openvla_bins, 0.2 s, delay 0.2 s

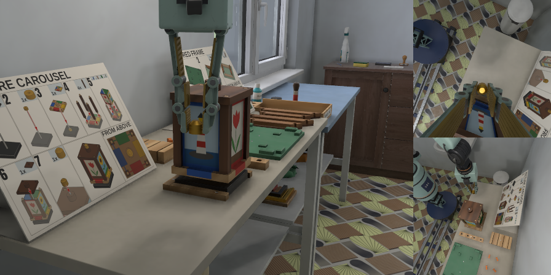R -19 -34 812, -1 97 26, -98 -6 17, 27. Camera 384, 0 -96 -27

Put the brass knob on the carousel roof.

133 92 153 128 128 128 22
